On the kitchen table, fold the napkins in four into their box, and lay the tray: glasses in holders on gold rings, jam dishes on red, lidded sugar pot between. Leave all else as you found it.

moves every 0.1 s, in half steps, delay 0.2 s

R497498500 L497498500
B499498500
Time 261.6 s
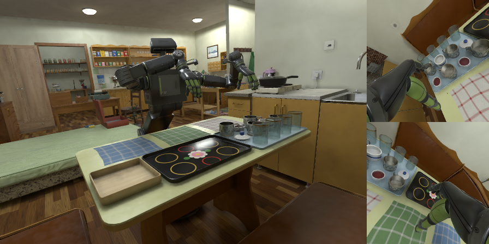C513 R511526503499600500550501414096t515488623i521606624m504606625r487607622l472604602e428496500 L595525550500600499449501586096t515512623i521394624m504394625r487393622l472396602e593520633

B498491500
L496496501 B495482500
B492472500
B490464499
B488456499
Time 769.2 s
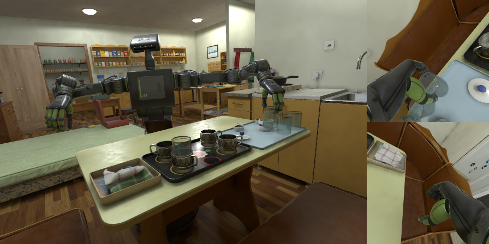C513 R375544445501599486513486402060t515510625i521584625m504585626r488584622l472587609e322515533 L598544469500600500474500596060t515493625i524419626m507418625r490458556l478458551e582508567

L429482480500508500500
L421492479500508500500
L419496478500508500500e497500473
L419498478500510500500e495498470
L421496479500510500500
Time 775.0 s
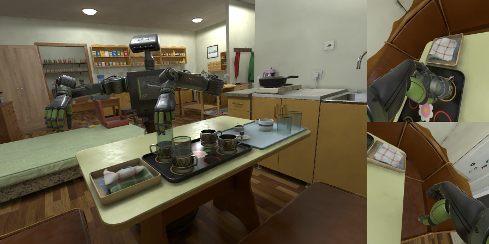C513 R374544445502599486513486402060t515510625i521584625m504585626r488584622l472587609e322515533 L477550432500600500516500599060t515493625i524419626m506418625r490457556l478458551e540517505

L501508502
L501508502
L501510502
L501508502
L503506503
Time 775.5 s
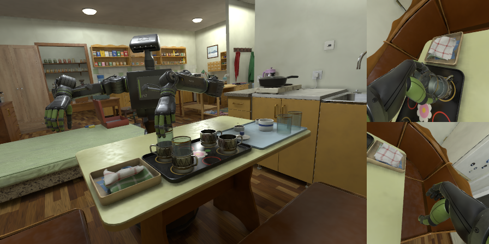C513 R374544445502599486513486402060t515510625i521584625m504585626r488584622l472587609e322515533 L477553432501600500516500599060t515493625i524419626m506418625r490457556l478458551e540519505

L503504503
L501502502
L501502502
L501502502
L503502503
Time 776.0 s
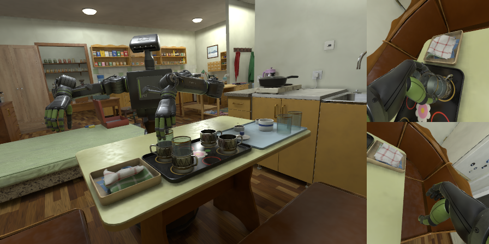C513 R374544445502599486513486402060t515510625i521584625m504585626r488584622l472587609e322515533 L477554432500600500516500599060t515493625i524419626m506418625r490457556l478458551e540519505

L501502502
L501502502
L501498502
hold
hold
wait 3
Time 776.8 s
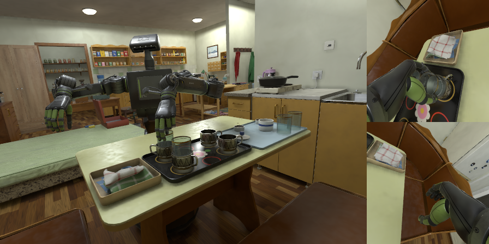C513 R374544445502599486513486402060t515510625i521584625m504585626r488584622l472587609e322515533 L477555432501600500516500599060t515493625i524419626m506418625r490457556l478458551e540520505

Lt502477498i499511499
Lt501489500i499505500m500506499
Lt500501500i500499500m500499500
Lt500502500i500498500m500498500
Lt500504500i500496500m500496500
Lt500511500i500485500m500486500r500501502l500501502
Lt500512500i500485500m500485500r501503504l501502503
Lt500505500m500490500r500502506l501503504
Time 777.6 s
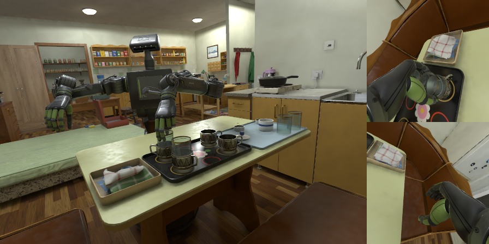C513 R374544445502599486513486402060t515510625i521584625m504585626r488584622l472587609e322515533 L477555432501600500516500599068t515498625i524415626m506414625r490457556l478458551e540520505

Lr500501504l501501504
L503496503l500500504
L503492503r500500502
L501486502r500500502
L501480502r500500502l501500501
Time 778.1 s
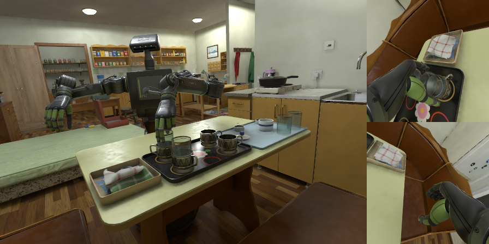C513 R374544445502599486513486402060t515510625i521584625m504585626r488584622l472587609e322515533 L478555432501600500516500599088t515505625i524401626m506402626r490460562l478461557e540520505

L501472502r500500502l501500501
L501466502r500500502
L500466503
L501472502
L501478502
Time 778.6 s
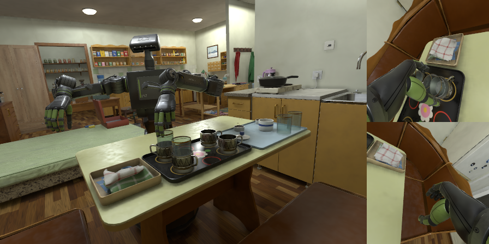C513 R374544445502599486513486402060t515510625i521584625m504585626r488584622l472587609e322515533 L477548432501600500516500599089t515505625i524401626m506402626r490460566l479461559e539517504

L503486503
L503492503
hold
hold
hold
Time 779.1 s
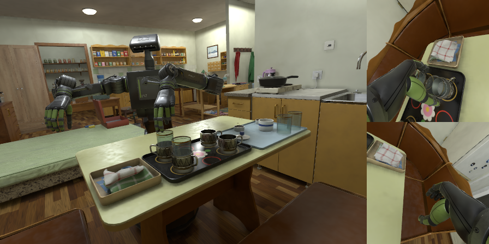C513 R374544445502599486513486402060t515510625i521584625m504585626r488584622l472587609e322515533 L478545432501600500516500599089t515505625i524401626m506402626r490460566l479461559e539515504

L508496503
L518494508
L534492515
L548492519
L564490524501498502500
L572490527
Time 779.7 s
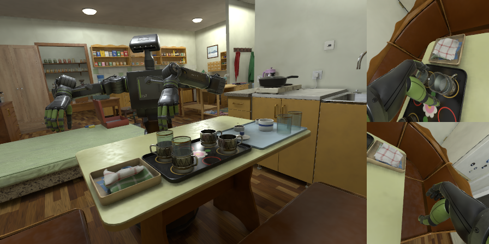C513 R374544445502599486513486402060t515510625i521584625m504585626r488584622l472587609e322515533 L482544434501600500516500599089t515505625i524401626m506402626r490460566l479461559e542515506

L580492531500494500500e557496543
L583494531500492500500e561492551
L587498533500490500500
L593498533500490500500
L593498533500488500500
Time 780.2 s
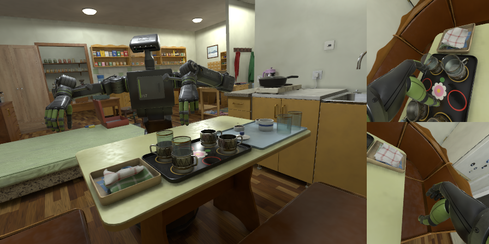C513 R374544445502599486513486402060t515510625i521584625m504585626r488584622l472587609e322515533 L503543442500600500512500599089t515505625i524401626m506402626r490460566l479461559e557515517

L590500533500488500500
L587500533500490500500
L586500531502490499500
L586500531502490499500
L587500533501488502500
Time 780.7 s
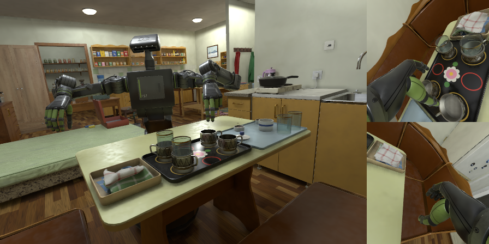C513 R374544445502599486513486402060t515510625i521584625m504585626r488584622l472587609e322516533 L527543450500600499501501600089t515505625i524401626m506402626r490460566l479461559e570515533

L587500533500488500500
L587498533500488500500
L587498533500490500500
L587500533500490500500
L586498531500488500500
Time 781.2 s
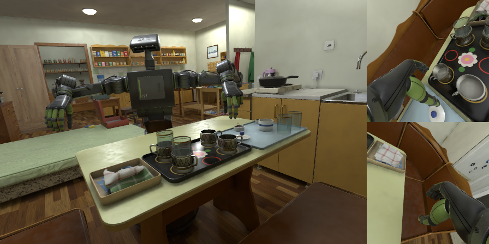C513 R374544445502599486513486402060t515510625i521584625m504585626r488584622l472587609e322516533 L550543459500600500491500600089t515505625i524401626m506402626r490460566l479461559e578513549

L584498532500488500500
L587498533500490500500
L587500533500490500500
L586500531500488500500
L584498532500488500500
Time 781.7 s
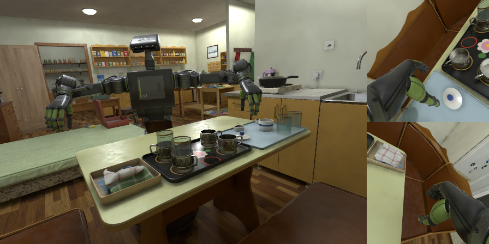C513 R375544445502599486513486402060t515510625i521584625m504585626r488584622l472587609e322516533 L574544467500600500481500598089t515505625i524401626m506402626r490460566l479461559e581509564

L587498533500488500500
L586498531499490498500
L584500532499490498500
L584502532500490500500
L577504530500492500500
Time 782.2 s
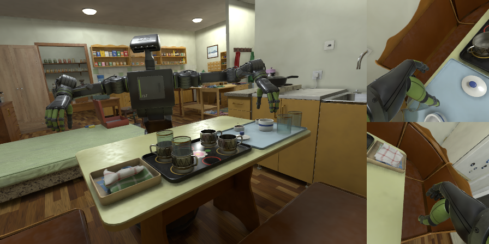C513 R375544445502599486513486402060t515510625i521584625m504585626r488584622l472587609e322516533 L599544476500600499470500595089t515505625i524401626m506402626r490460566l479461559e582506574

L568506526500494500500
L557512522502496499500
L548516519
L539516517
L530512513
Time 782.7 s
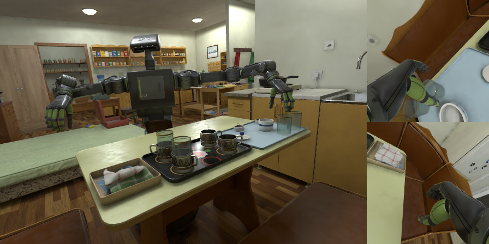C513 R375544445501599486513486402060t515510625i521584625m504585626r488584622l472587609e322516533 L616547483499600500465499594089t515505625i524401626m506402626r490460566l479461559e582505575

L521508508
L512504505
hold
hold
hold
